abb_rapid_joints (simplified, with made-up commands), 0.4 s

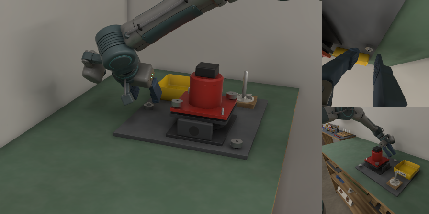R joints -24 72 53 -53 70 123, 768 131 63, 28 -70 -66, 94 33 5, 42. Torso joints 256. Camera 40 1086 488, 53 -77 -36, -82 -58 4
MoveAbsJ [-24.4,71.9,52.5,-53.0,69.6,122.8], v10, fine, tool0;
g_MoveTo 42.3;
Set_torso [255.9];

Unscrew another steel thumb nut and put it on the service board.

MoveAbsJ [-24.8,73.6,50.4,-53.8,71.7,123.9], v30, fine, tool0;
